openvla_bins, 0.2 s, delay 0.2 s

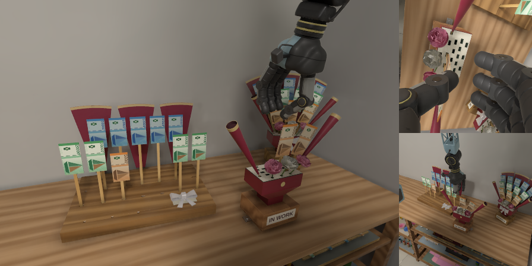R 211 -67 571, -14 83 55, -55 -52 65, 18, tips 0 -21 176, 30 20 179, 0 20 178, -30 19 178. Base. Camera 490, 3 -94 -33

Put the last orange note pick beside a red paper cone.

107 129 130 126 132 128 29 128 128 128 128 128 128 128 128 128 128 128 128 128 128 128
